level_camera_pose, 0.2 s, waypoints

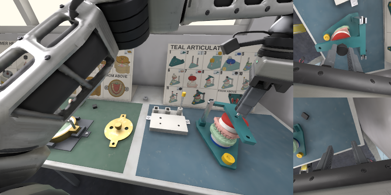R 478 164 131, 0 100 0, 96 0 -29, 44. L 249 164 200, 0 100 0, 65 0 76, 26. Base. Camera 327, 0 57 82, 100 0 0
R619541283500600500596500471044 L562541300500600500565500576026 B500500500

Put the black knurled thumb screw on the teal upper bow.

R620541283500600500596500472044 L562543300500600499565500576000
